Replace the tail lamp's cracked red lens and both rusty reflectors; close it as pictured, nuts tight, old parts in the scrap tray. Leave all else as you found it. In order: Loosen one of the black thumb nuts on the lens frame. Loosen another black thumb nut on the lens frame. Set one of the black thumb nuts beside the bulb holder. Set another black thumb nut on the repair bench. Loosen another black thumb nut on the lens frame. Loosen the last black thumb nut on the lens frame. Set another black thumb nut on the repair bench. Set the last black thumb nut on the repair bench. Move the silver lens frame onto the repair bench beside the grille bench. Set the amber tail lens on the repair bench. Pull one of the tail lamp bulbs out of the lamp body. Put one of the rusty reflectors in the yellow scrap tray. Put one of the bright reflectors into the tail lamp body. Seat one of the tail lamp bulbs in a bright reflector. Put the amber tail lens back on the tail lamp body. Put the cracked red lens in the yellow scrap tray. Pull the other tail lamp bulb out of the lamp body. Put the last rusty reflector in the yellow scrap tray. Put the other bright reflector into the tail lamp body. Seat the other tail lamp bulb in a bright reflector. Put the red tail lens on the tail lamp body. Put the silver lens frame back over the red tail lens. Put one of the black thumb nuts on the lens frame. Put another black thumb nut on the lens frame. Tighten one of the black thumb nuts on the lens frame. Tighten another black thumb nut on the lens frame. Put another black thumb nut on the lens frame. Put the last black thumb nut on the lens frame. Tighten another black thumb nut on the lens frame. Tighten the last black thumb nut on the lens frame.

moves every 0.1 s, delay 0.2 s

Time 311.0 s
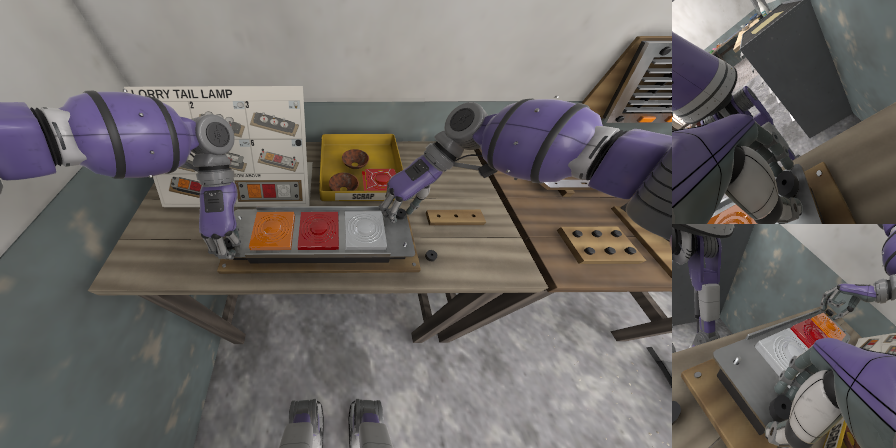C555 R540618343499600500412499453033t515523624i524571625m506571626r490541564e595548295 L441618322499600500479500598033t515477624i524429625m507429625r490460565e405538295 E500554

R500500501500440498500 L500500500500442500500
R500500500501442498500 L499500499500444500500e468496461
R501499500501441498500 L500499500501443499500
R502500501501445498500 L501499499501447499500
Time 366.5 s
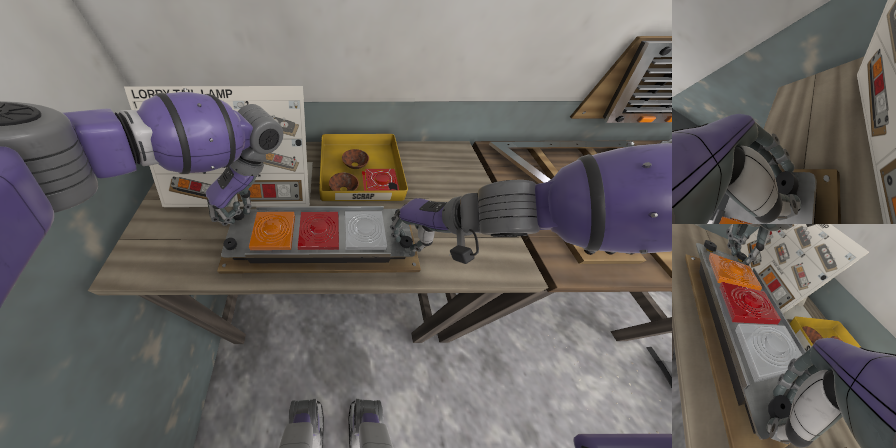C555 R540618323500600500434500575024t515527624i524565626m506566625r490540566e614530278 L440618342500600500583500556024t515473625i524434625m506434625r490460566e420545302 E500554

R501501500500546500500t501514497i499493498m500496498r500500497 L500499500501545500500t502480495i499506498m499505498r500500497e482486492
R500500501500554500500t502516496i498490497m500492497 L500500499500551500500t502475492i499509497m500508497
R500500501500557499500t502517495i498489496m500492497r500500497e466520537 L499500500500554500500t501478492m500508496r500500497
R501500501501557499500t502520494i498489496m500491497r500500497 L498500500500555500500t500477492i498511497m500510496r500500497
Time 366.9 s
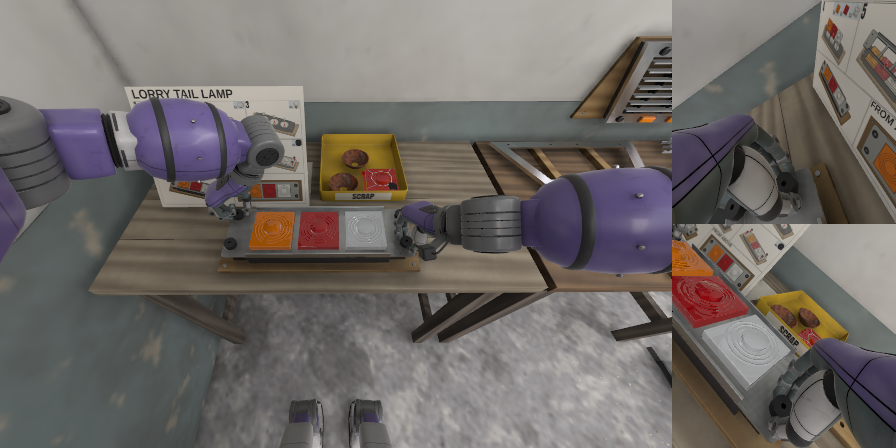C555 R540618323500600499478501598020t515529624i524564626m506565625r490541564e613541279 L440618343500600500600500510019t516471625i524437625m506436625r490460565e414541300 E500554

R501500500500559499500m500492497e457518535 L498500500500557499500
R500501500499560499500t502520493r500500497e454502536 L498500500500557499500r500500497
R500501500499558498500e454484534 L499500500500556500500r500499497
R501500500500558498500e457474529 L499500500501556500500e468497462
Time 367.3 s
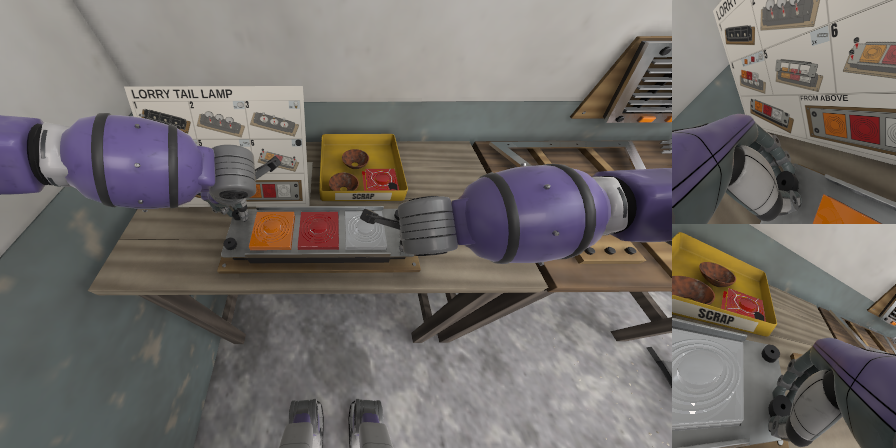C555 R540618323498600500560501580018t515529624i524562625m506563624r490540561e597549293 L441618342500600500574500433018t517471624i524438625m506437624r490460561e401536291 E500554

R501500500500557499500r500501498e464471522 L498500500500554499500e471502463
R501500500499550499500e474478514 L498500500500548499500t499477492r500499498
R501500500499542500500e484487507 L499500500501540499500
R501499500500538500500r500501499 L499500500500537499500
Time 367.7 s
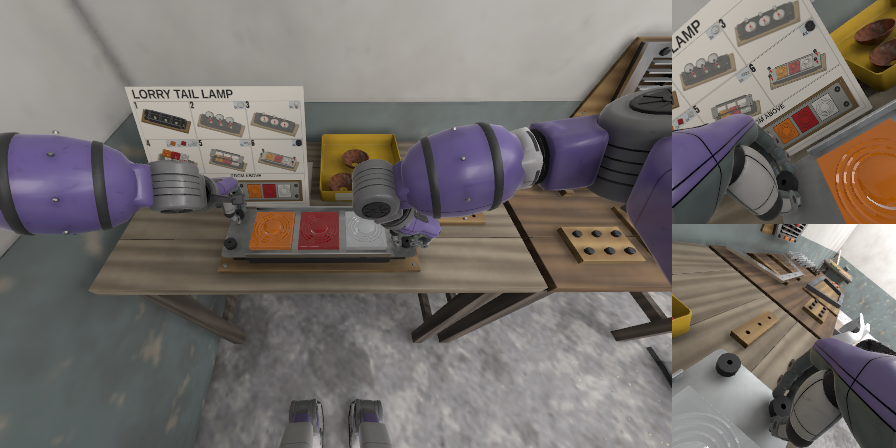C555 R540618323500600500600500505018t515529624i524562625m506563624r490541558e579540305 L441618342499600499500499400018t516470624i524437625m506437625r490459558e389534277 E500554

R501500500500531500500 L499500500500530499500r500499499
R501500500500523500500 L499500501500522499500e511476513
R501500500500517500500 L498500502500516500500e508486509
R501500500500515500500 L498499502501514501500
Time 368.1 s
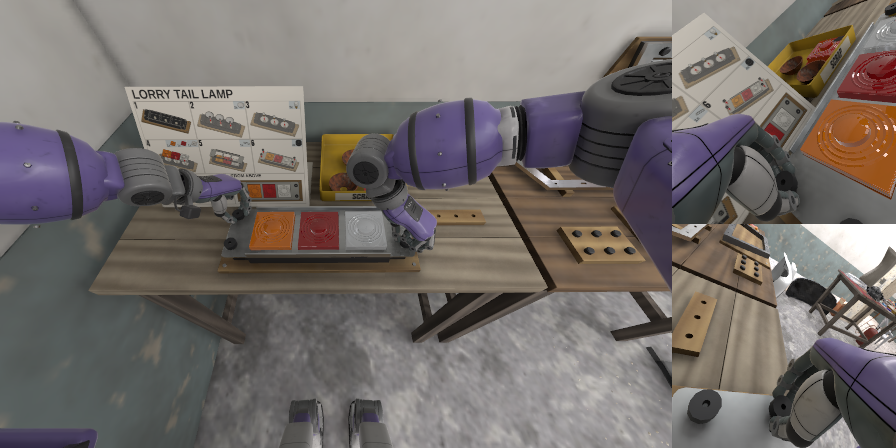C555 R540618323500600500587500450018t514529624i524562625m506563624r490542556e575539307 L441619342500600500447500415018t514470624i524437625m506436625r490458556e388527276 E500554

R500500500500515500500 L499500502501514500500
R500500500500515500500t505520494r500501499 L499500502500515500500
R500500500500514501500 L499499502500515500500
R501500500500515501500 L499499502500515500500e496522495
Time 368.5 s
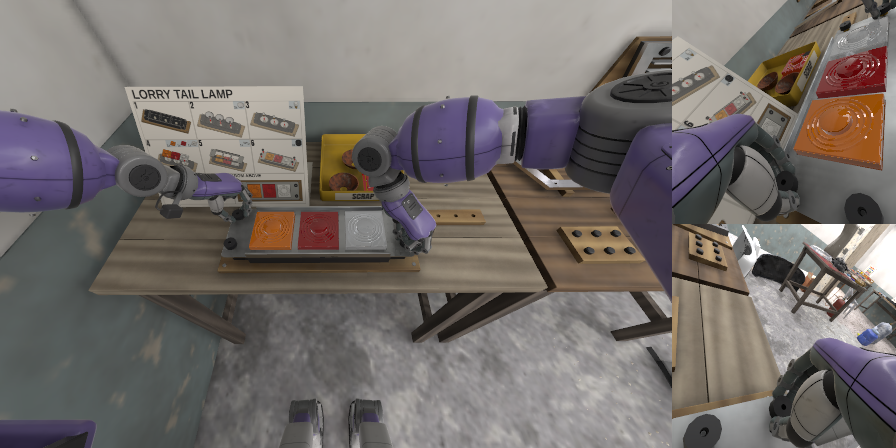C555 R540618324500600500572500430018t514529624i524562625m506563624r490542556e576540307 L441619342500600500429500429018t515470624i524437625m506436625r490457556e389526277 E500554

R501500500500525500500 L499500502500524500500
R500500500500537500500 L499499501500536500500
R500500500500545500500e517503492 L499499502500544500500
R501500500500552500500 L499500502500550500500
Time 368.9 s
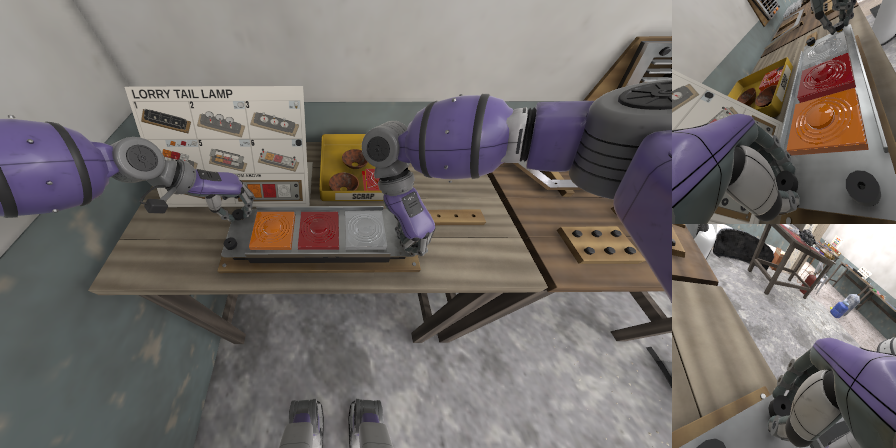C554 R540618323500600500549500413018t515529624i524562625m506563624r490543555e578542306 L441618342500600500412500452018t515470624i524437625m506436625r490457556e388536276 E500554

R501500500500555501500 L500500501500554500500
R501500500500557501500 L500500501500556500500e541509538
R501500500500559501500 L500500501500557500500
R501500500500559500500 L500500501500557500500
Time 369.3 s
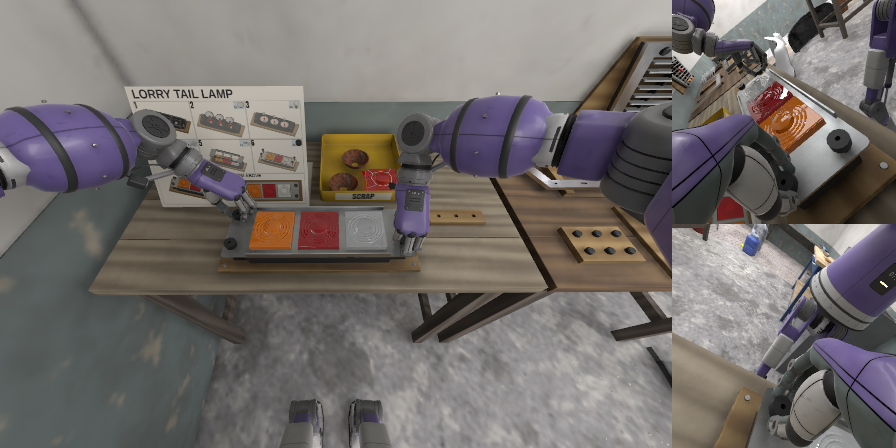C555 R540618323500600500477500403018t516529624i524562625m506563624r490543555e589544300 L440618342500600500402500522018t515470624i524437625m506436625r490457556e397543287 E500554

R500500500500559500500 L500500501500557501500e545501528
R501500500501558501500 L501500500500556501500
R501500500501555501500 L501500500500554501500
R501500500501547501500 L501500500500546501500e520494509
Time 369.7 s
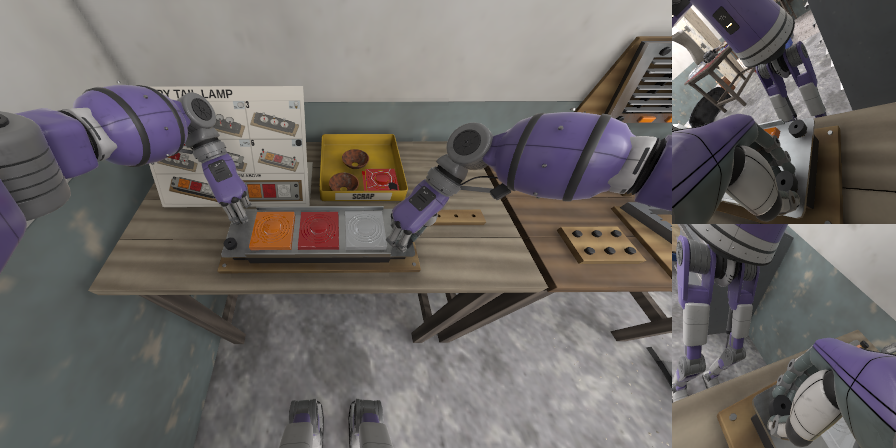C555 R540618323501600500415501447018t516529624i524563625m506563624r490543555e605543287 L440618342501600501443500582018t515470624i524437625m506436625r490457556e416545301 E500554

R500500500501538501500 L501500500500537502500
R500500500501533501500t501519493 L501500500500532502500
R500500499501524501500e507501489 L500500499500523501500
L500500499500510501500
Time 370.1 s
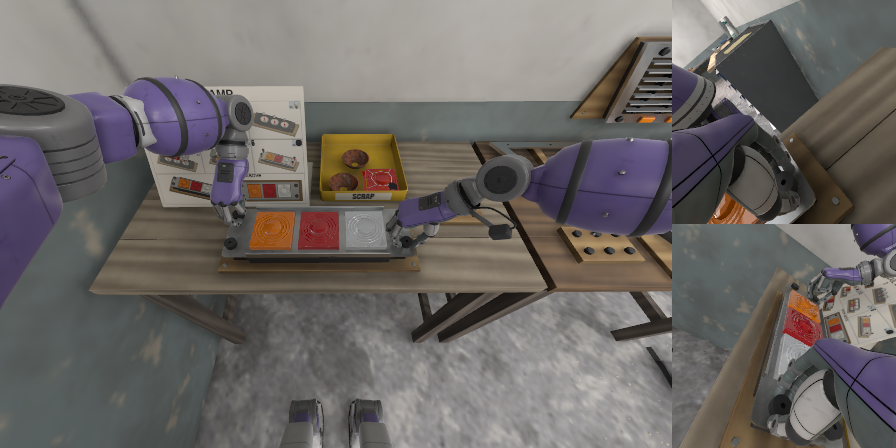C555 R540619324501600499402501519018t516530624i524563625m506564625r490543555e614540276 L440618343501600500512499599018t515470624i524437625m506436625r490457556e425542305 E500554

R500499500500502500500
hold
Rt502518495m499492497 L500500499500500500500t500479493
Rt501509498i499495499m500496499 Lt500490497i499505498m500505498
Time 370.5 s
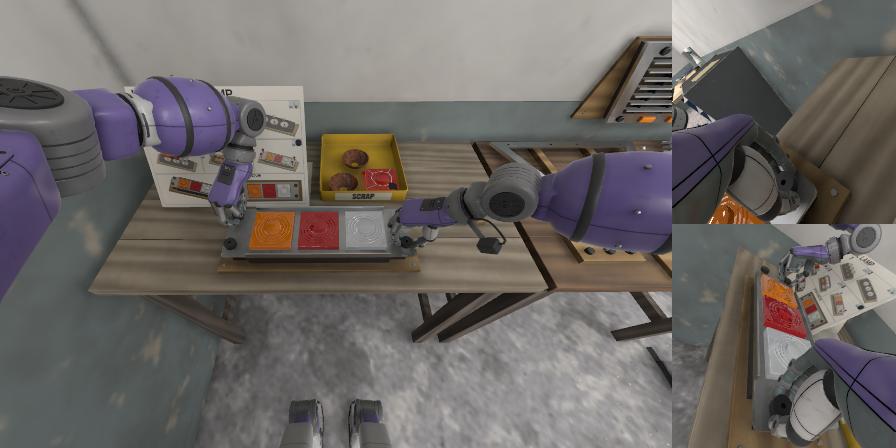C555 R540618323500600500411500545018t515530623i524563625m506564625r490543555e616540273 L440618342500600500539500592018t515470624i524437625m506436625r490457556e425541305 E500554

R500500500500498500500t500500499i500501500m501500500 L500500499500498500500t500501500i500499500m500500501
R500500500500496500500t500499500m500501500 L500500499500496501500m500499500
R500500500500495500500t500499500i500502500m500502500 L500500500500494501500t500501500i500498500m500498500
R500500500500490500500t500499500i500502500m500502500 L500500500500490500500t500501499i500498500m500497499
R500500500500484500500t500497500i500503500m500504500 L500500500500485500500t500502500i500496500m500496500
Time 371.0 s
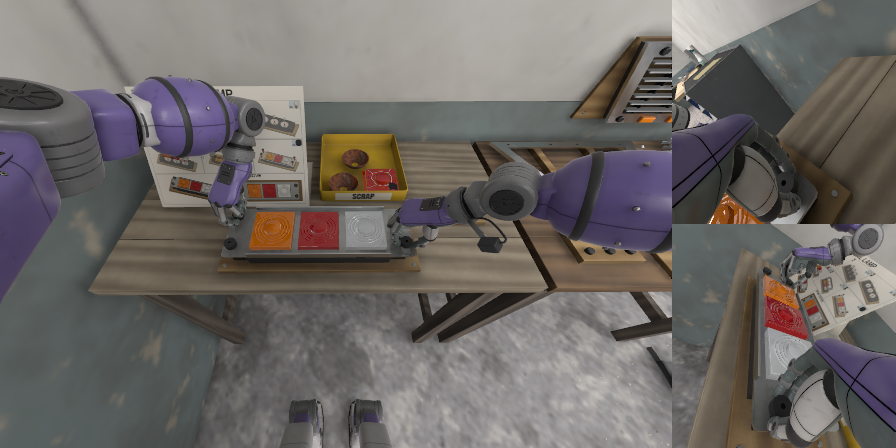C555 R540618323500600500410500543022t515528624i525565625m507565625r490543555e616540273 L440618342500600500536500593021t515473625i524437625m506435625r490457556e425541305 E500554

R500500500500475499500t500496500i500505500m500505500r500498504 L500500500500475500500t500505500i500494500m500496500r500502504e498503499
R500501500500463500500m500503500r500497506 L499500500500463500500t500504500r500501505
R499500501500453500500i499502500r500497507 L499500501500455500500t500502500r500501505
R499500500500447500500r500499506 L499501500500450500500r500501506e476504488
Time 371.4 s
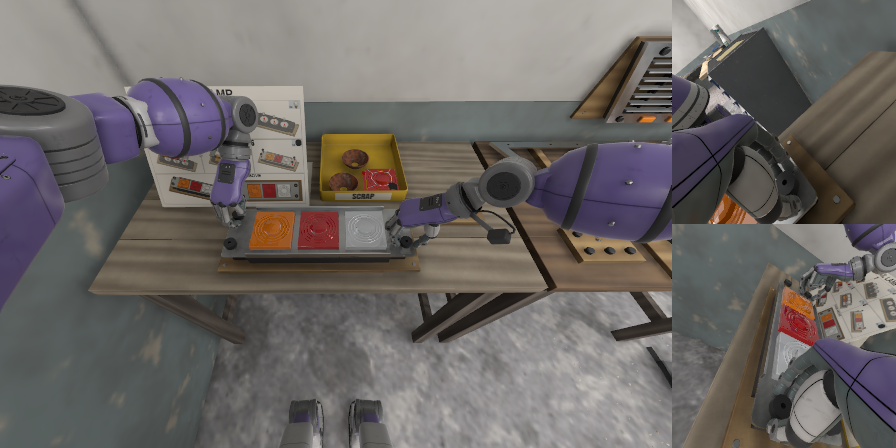C555 R540618323501600500402501520028t515525624i525568625m506569625r490543556e614540276 L441618342500600500513500599028t515475624i524432625m506431625r490458556e424543305 E500554

R499500500500443500500r500500504 L499500500500446500500r500501505
R499500500500442500500r500501503 L499499500500445499500r500501504e459498476
R500500500500441499500m500501500r500500502 L499500500500443499500
R501500501500441498500 L500499500500443500500e454493465
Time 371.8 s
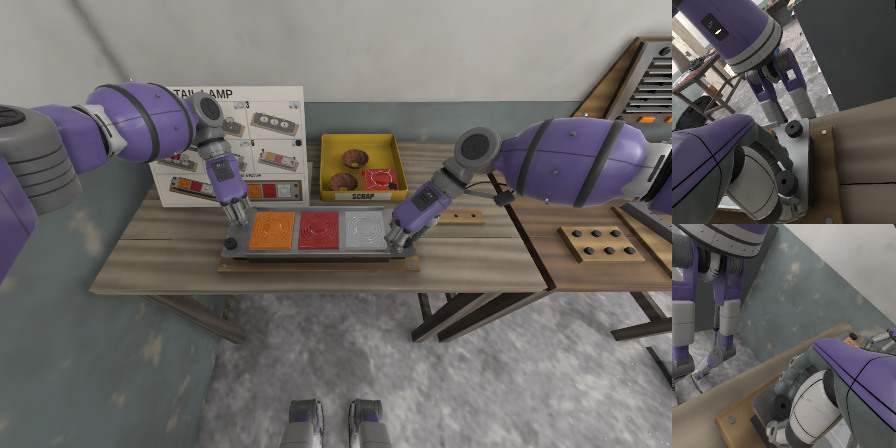C555 R540619323499600501416500447031t515524624i524570625m507570625r490540564e604545288 L440619343499600500443499582032t515477624i524429625m506430625r490460564e414545300 E500554

R500500500500441498500 L500499499500444500500m500499500
R500500500501441499500 L500499499501443499500e463488462
R501500501501445499500 L500498500501447499500
R501500501501455498500 L501499499501458499500
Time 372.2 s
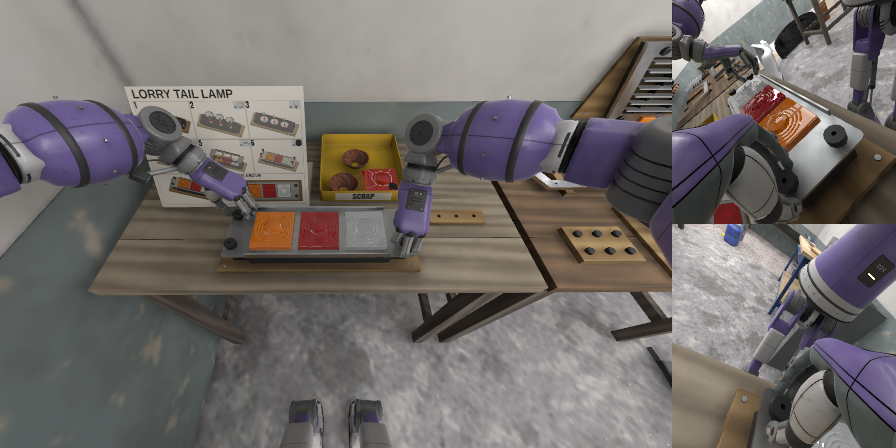C555 R540618323499600500477499403032t515524624i524570625m507571625r490540566e587545301 L440619342498600499402498521032t515477624i524429625m506430625r490460566e396542285 E500554

R501501501501468498500 L501500499501470499500
R501500501501473499500 L501500500501474500500e494484493
R501500500500474499500e493493505 L501500500500475500500
R500500500500475499500 L501499499500476500500e500484500
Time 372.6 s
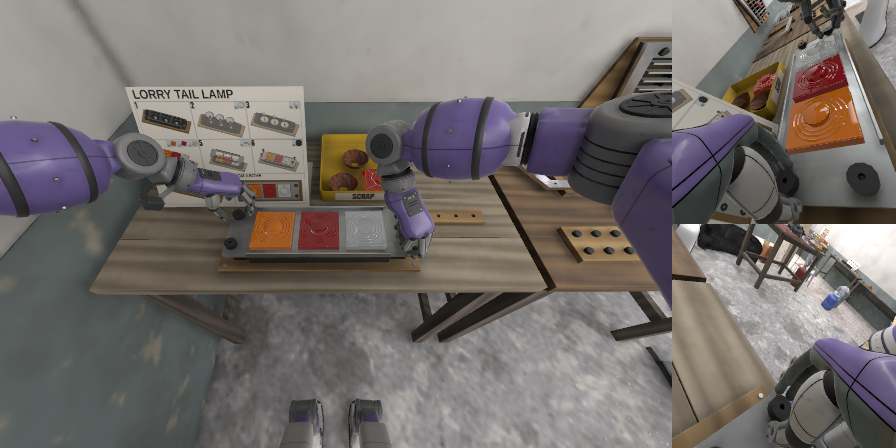C555 R540618323499600500552500415032t515524624i524570625m507571625r490540566e579543305 L440619343500600499415499448032t515477624i524429625m506429625r490460566e387537275 E500554

R500500501501476500500 L501499499500477500500e498496496
R500500500500477500500 L501500499500478499500
R500500500500477500500 L500501500500477500500
R500500500500477500500 L499500501500477500500
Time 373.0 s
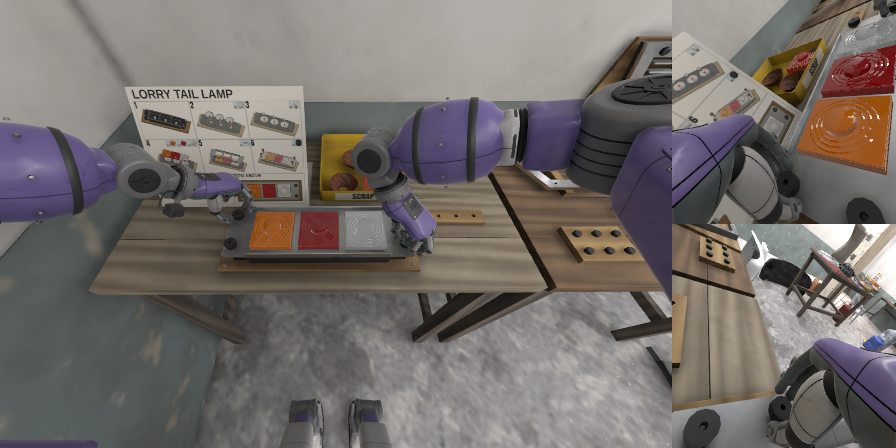C555 R540618324500600500580500440032t515524624i524570625m507571625r490540566e576540307 L440618342499600500438499422032t515477624i524429625m506429625r490460566e386531274 E500554

R500500500500472500500e499490502 L499500501500472500500
R500500500500462500500 L499500501500462501500
R500500500501454500500 L500499501501454501500
R501500500501448500500 L501499501501449500500e518512524
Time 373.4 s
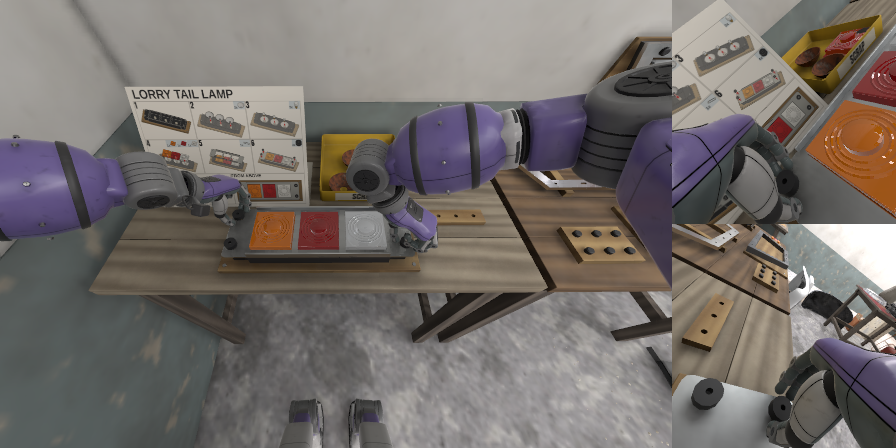C555 R540618323500600500597500474032t515524624i524570625m507571625r490540566e576537307 L440619342500600499470499405032t515477624i524429625m506429625r490460566e385536272 E500554

R501500500500444500500 L501500500500445500500
R500500500500443500500e527488487 L501500500500444501500e531512535
R500500500500443500500e540498479 L500501500499444501500
R500500499500441500500e553509467 L500501500499442501500
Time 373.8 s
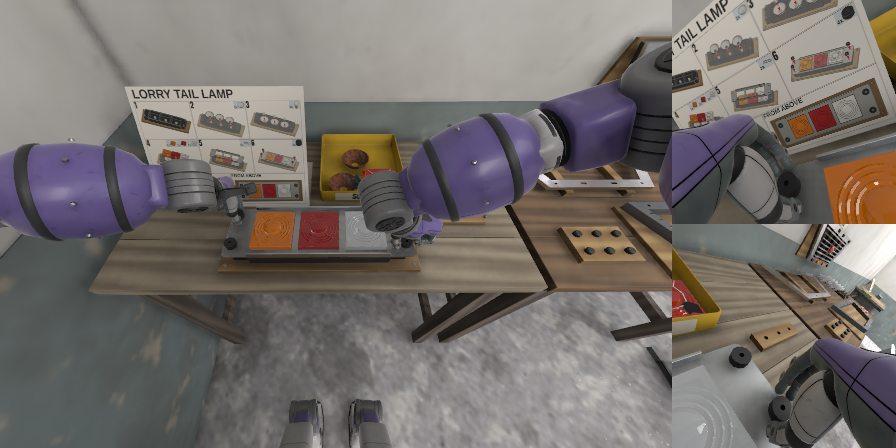C555 R540618323500600500587500550032t515524624i524570625m507571625r490540566e581531305 L440618343501600500544500410032t515477624i524429625m506429625r490460566e392542281 E500554

R500500499500442501500e561519453 L501501499499443501500
R500500500500443501500e558521445 L502500499499445501500
R502500501501441501500e545508449 L501501499498443500500e533510519
R502501501501442501500 L501502499498444500500e530496519
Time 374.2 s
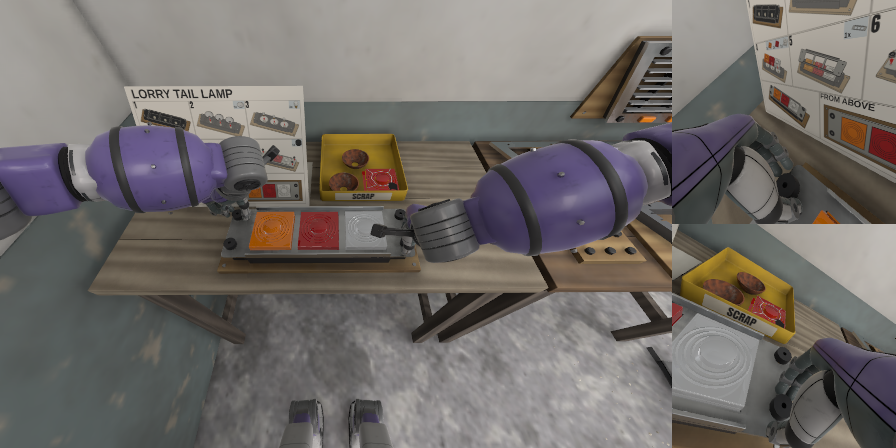C555 R540618323501600499528501596032t515524624i524570625m507571625r490540566e601533292 L440618342501600501593500463032t515477624i524429625m506429625r490460566e406548293 E500554

R501500501500447501500 L501500500499449501500e526486517
R501498503500470502500 L500499501500471501500
L500499501500490500500
R501500501 L500500499
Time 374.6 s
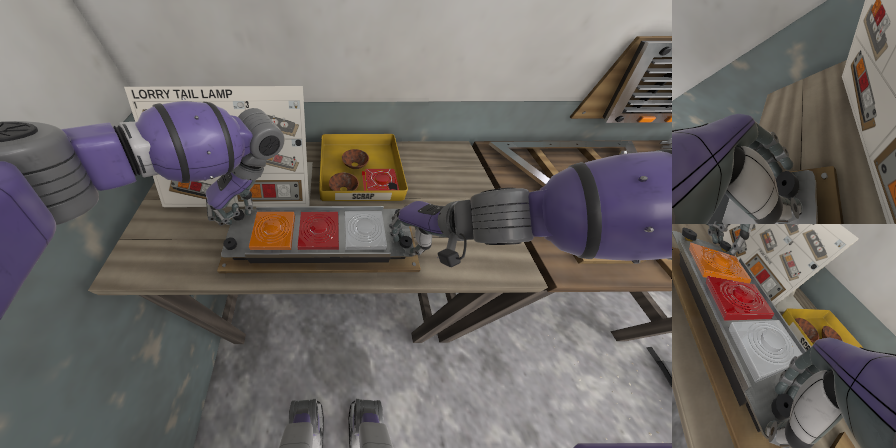C555 R540619322502600500437501577032t515524624i524570625m507571625r490540566e613530279 L440618342500600500585500552032t515477624i524429625m506429625r490460566e418548301 E500554

hold
R501500501500500500500
Rt500499501i500499500 Lt500499500
R500500500500501500500t500503501i500495500m500495500 L500500500500501500500t500495500i500505500m500504500
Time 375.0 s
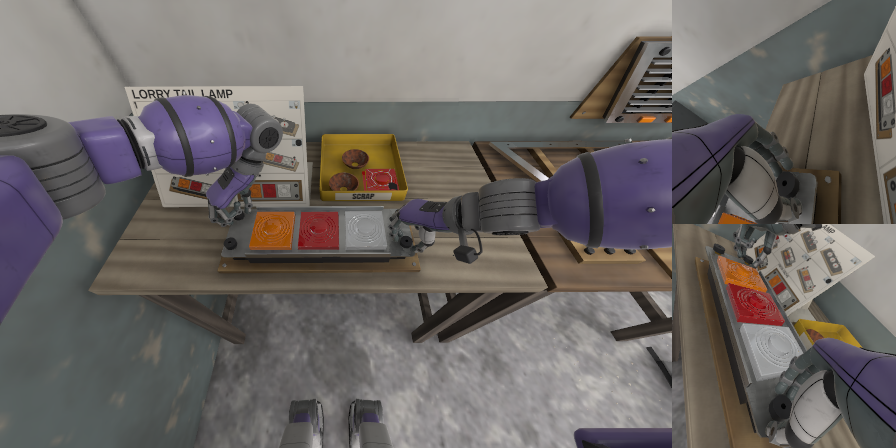C555 R540618323500600500431500572032t515524624i524570625m507571625r490540566e613528279 L440618342500600500580500560032t515477624i524429625m506429625r490460566e420548302 E500554

R500500500500502500500t500504500i500495500e502508497 L500500500500502500500
R500500500500504500500t500506500i500495500 L500500500500504500500t500495500i500505500m500504500
R500500500500506500500t500505500i500495500m500495500 L500500500500505500500t500498500i500505500m500504500
R500500500500510500500t500504500i500499500 L499500500500510500500t500501500i500504500m500504500e497494500
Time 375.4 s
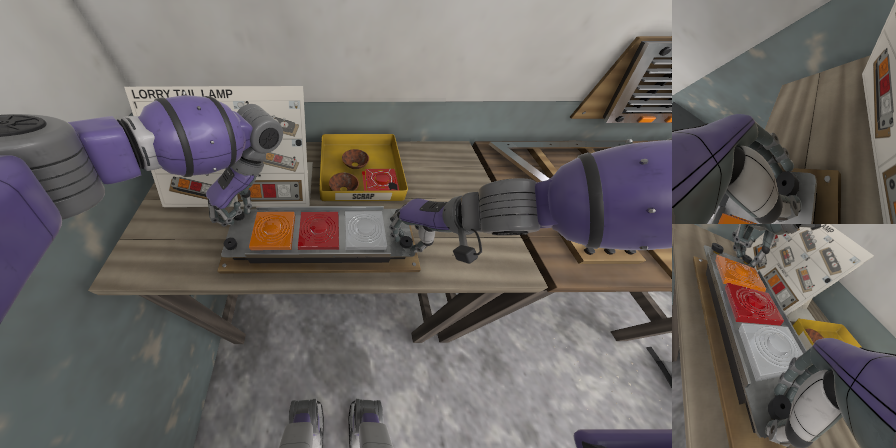C555 R540618323500600500431500572029t515524625i524567626m507569625r490540566e613529278 L441618342500600500581500559028t515475624i524432625m506431625r490460566e420548302 E500554

R500500500500515500500t500504499i500497499m500499500 L499500500500516500500m500504500
R500501500500528500500t501511497i499494498m500497498r500501498 L500500500500528500500t501490498i499503499m500502499r500500499
R500501500500545500500t502516495i499491497m499494497r500500497e489522513 L500500500500543500500t501480495i499506498m500504498r500500497
R500500500500556500500t503516495r500500497 L500500500500553500500t501475492i498510497m499507497
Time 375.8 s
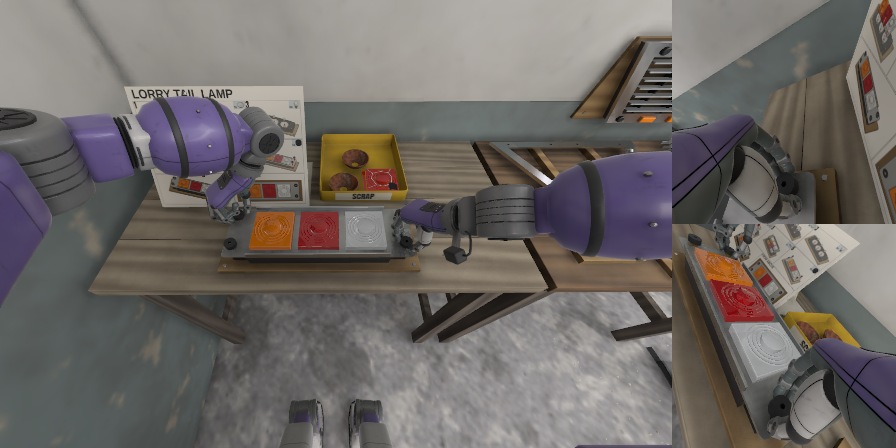C555 R540618323500600500443500582021t515528625i524565626m507565626r490540566e614533277 L440618342500600500589500545022t515474625i524437625m506436625r490460566e418546301 E500554

R500500501501558500500t503518494i498490497m499493497r500500497 L499500500500556500500i498510496r500500497e471484484
R500500501500559499500t503520493i498489497m500493497r500500497 L498500500500556499500t500477492i498512496m500510496r500500497
R500500501500560499500t503521493m500493497r500500497e456520536 L498500500500557499500e465485475
R499500501500559499500r500500497e453504536 L498500500500557500500r500500497
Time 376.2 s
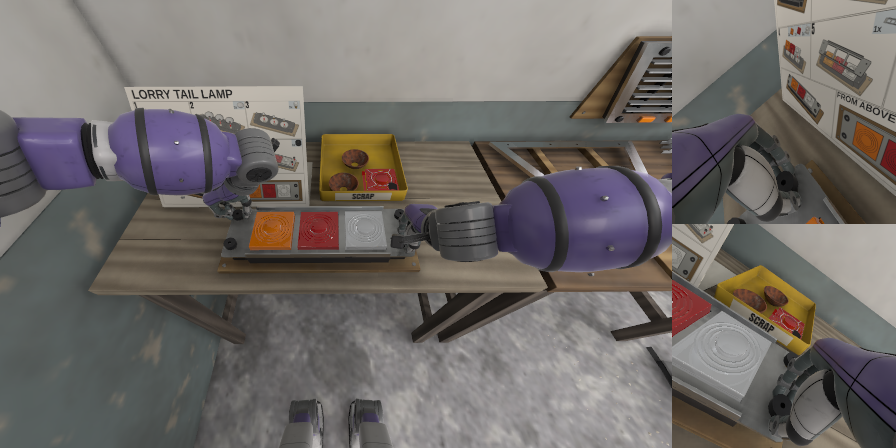C555 R540619323499600500515501599019t515530624i524564625m506563624r490540563e606543286 L441618343500600500597500474018t516471624i523437625m506436625r490460563e409541297 E500554

R500500501499557499500r500501497e453485534 L498499500501555500500m499509497r500499497
R500500501499559498500e454474530 L498500500500556499500
R501500501499559498500e462475522 L498500500500556499500e472497464
R501500501499554499500t505521492r500501498e473481514 L498499500501552499500t499477492r500499498
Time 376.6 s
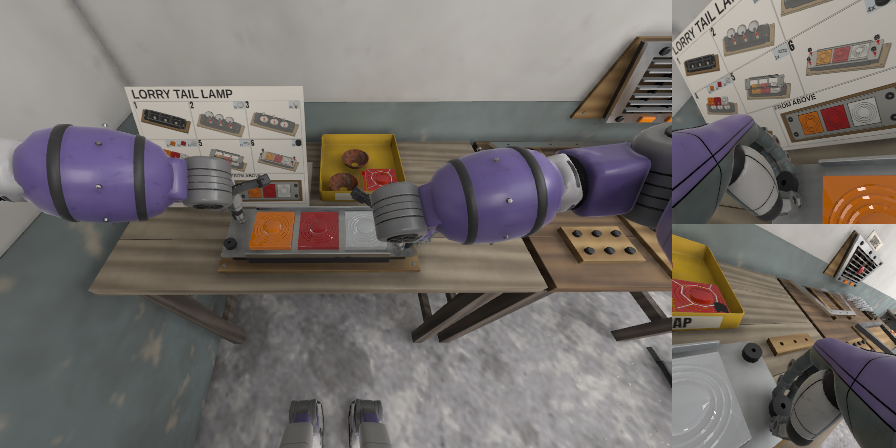C555 R540619323498600500586501551018t514530624i524563625m506563624r490541559e588545301 L441618342500600500543500410018t516471624i524438625m506437625r490460559e394535285 E500554

R501499500499545500500e486492507 L498500500501543499500
R501499500500540500500 L500500500500538499500
R501500501500533500500 L500500500500531499500t499478493r500499499
R501499501499524500500 L499500501500522500500e513474515
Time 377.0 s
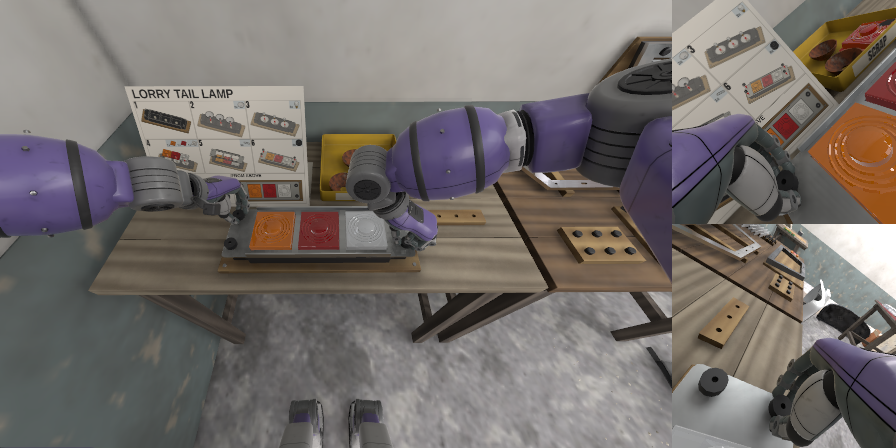C555 R540618323500600500597500475018t514530624i524563625m506563624r490542557e576538307 L441619342500600500469499405018t516470624i524437625m505437625r490458556e387532274 E500554

R501499500499518500500 L498499502500516500500e509486510
R501500500500516501500 L499500502500514500500
R501499500500515501500 L499500502501514500500
R501499500500515500500 L499499501501515500500
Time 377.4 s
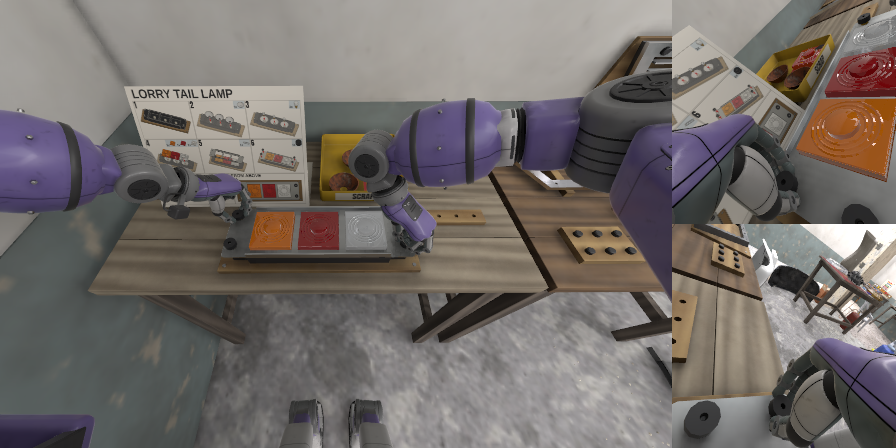C555 R540618323501600500582500442018t514530624i524563625m506563624r490542556e576540307 L441618342500600499439500420018t515470624i524437625m505436625r490457556e390523279 E500554

R501500501500515500500 L499499501500515500500
R501499500500515501500t505522493i497489496m500494498r499501500 L499499501500515500500e496521494
R501499500500524501500 L499500501500523500500t499479492i498511496
R501500500500537501500 L499500501500535500500
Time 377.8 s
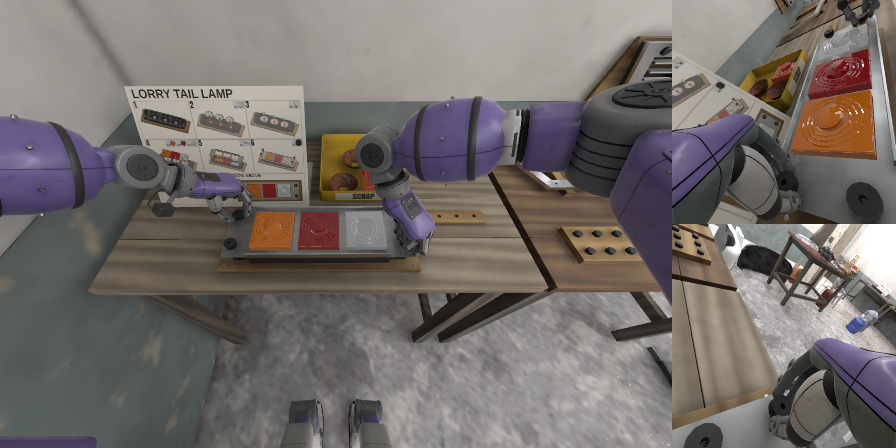C555 R540618323501600500564500423018t515530624i524563625m506563624r490542556e577542306 L441618342500600500422500438018t516470624i524437625m505437625r490457556e388530276 E500554

R501500500500545501500 L499500501500543500500t498480493
R501500500500551501500 L499499501500549500500
R501500500500556501500 L500499501500554500500t498479493i499512496m501509496e533512535
R501500500500559501500 L500500501500556500500
